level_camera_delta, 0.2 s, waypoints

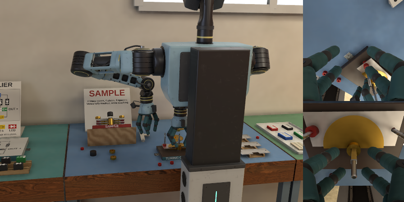R 143 608 1488, 2 100 -9, 98 0 20, 41, tips 19 -29 131, 19 29 131, -19 21 130, -19 -21 130. L -5 559 1529, 7 100 -5, 56 0 83, 40, tips 18 28 131, 19 -29 131, -19 -28 131, -19 28 131. Base. Camera 666, 0 26 96, 100 -2 0

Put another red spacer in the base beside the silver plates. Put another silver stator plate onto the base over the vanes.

R502460505500502500499t500500500i500499500m500506501r500494501 L500500500t500501500i500500500m500500500r500500500 B500500500
